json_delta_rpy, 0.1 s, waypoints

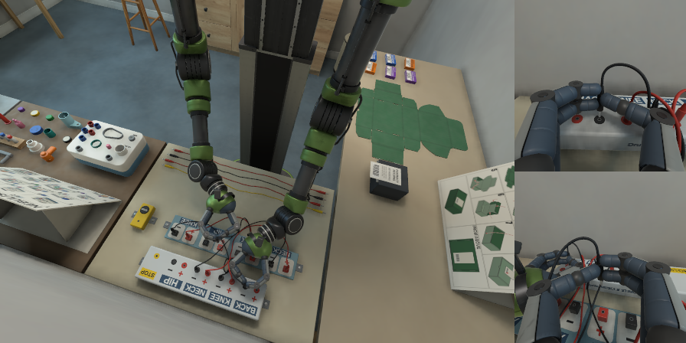R 509 1 126, 97 25 -3, 26 -97 3, 0, tips 0 -9 127, 12 8 131, -12 9 131. L 595 114 85, 100 -1 -3, -1 -100 -5, 0, tips 0 9 126, 12 -8 130, -12 -9 130. Base. Camera 664 124 810, -52 -10 -85, -28 96 6

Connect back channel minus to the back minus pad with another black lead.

{"right": {"position": {"x": 0.4, "y": 0.0, "z": -0.4}, "rotation": {"roll": -0.3, "pitch": -0.8, "yaw": 0.3}, "thumb": {"thumb_x": 0.0, "thumb_y": 17.7, "thumb_z": -13.9}, "index": {"index_x": 0.0, "index_y": -16.2, "index_z": -11.3}, "middle": {"middle_x": 0.0, "middle_y": -17.2, "middle_z": -11.4}}, "left": {"position": {"x": -5.4, "y": -0.2, "z": -3.2}, "rotation": {"roll": -0.8, "pitch": -2.8, "yaw": 0.0}, "thumb": {"thumb_x": 0.0, "thumb_y": -16.5, "thumb_z": -12.5}, "index": {"index_x": 0.0, "index_y": 16.0, "index_z": -11.0}, "middle": {"middle_x": 0.0, "middle_y": 16.5, "middle_z": -10.5}}, "base": {"forward": -0.3, "left": 0.1, "turn_left": 0.0}}
